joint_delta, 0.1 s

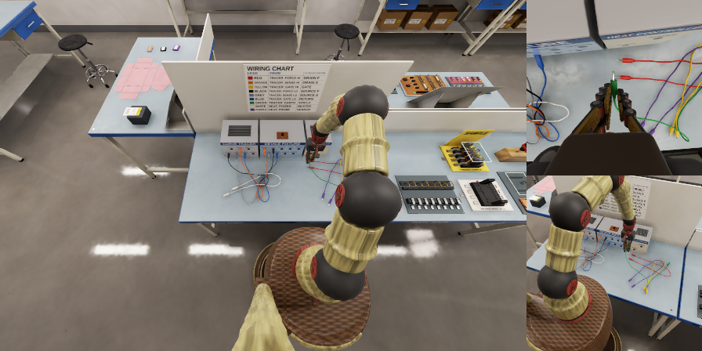R joints 8 36 37 77 -1 28 -4, 630 -89 126, 1 -1 -100, -6 -100 1, 11. Torso joints 413. Base. Head 0 63. Camera 44 190 1084, 45 0 -90, 0 -100 0

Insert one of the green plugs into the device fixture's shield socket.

R451483507518509493527489 B500500500
